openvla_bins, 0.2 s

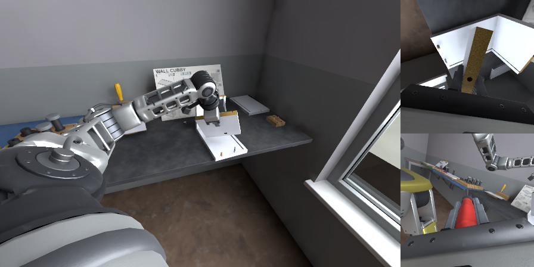R 72 309 267, -90 -32 29, 40 -87 29, 27. L 68 -50 636, 29 43 86, 2 -90 44, 18. Base. Head 46 35. Camera 1298, 0 -82 -58

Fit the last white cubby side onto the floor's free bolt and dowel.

128 128 128 128 128 128 39 152 124 112 87 111 140 20 128 128 128 128 128
